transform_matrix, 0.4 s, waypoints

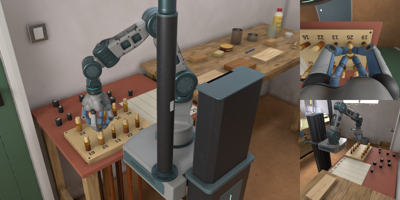R 311 193 124, 0 0 -100, 72 69 0, 23, tips 0 -19 157, 20 0 157, 0 23 157, -22 0 157. Base. Camera -580 645 827, 66 -54 -51, -64 -77 -2
matrix: -0.691 0.722 0.002 0.311 0.722 0.691 0.000 0.193 -0.001 0.002 -1.000 0.124; gripper: 0.023; thumb: 0.000 -0.019 0.157; index: 0.020 0.000 0.157; middle: 0.000 0.023 0.157; ring: -0.022 0.000 0.157
base: 0.000 0.000 0.000

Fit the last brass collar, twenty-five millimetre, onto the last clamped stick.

matrix: -0.692 0.722 -0.001 0.310 0.722 0.692 0.001 0.193 0.002 0.001 -1.000 0.121; gripper: 0.009; thumb: 0.000 0.002 0.145; index: -0.009 0.000 0.138; middle: 0.000 -0.010 0.138; ring: 0.009 0.000 0.137
